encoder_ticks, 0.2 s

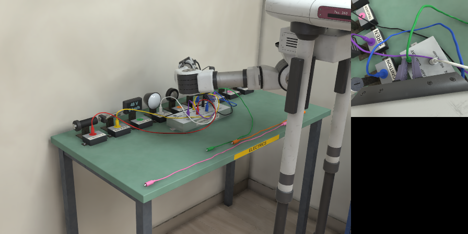R joints -45 83 95 92 -114 -67 64, 752 -144 65, -14 -57 -81, -97 25 -1, 12. Torso joints 666. Base. Camera -554 1283 732, 68 -63 -37, -67 -74 1
1540,2990,3126,3096,746,1283,2781,12,666,0,0,2048

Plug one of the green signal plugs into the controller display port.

1541,2994,3125,3099,750,1281,2775,26,666,0,0,2048
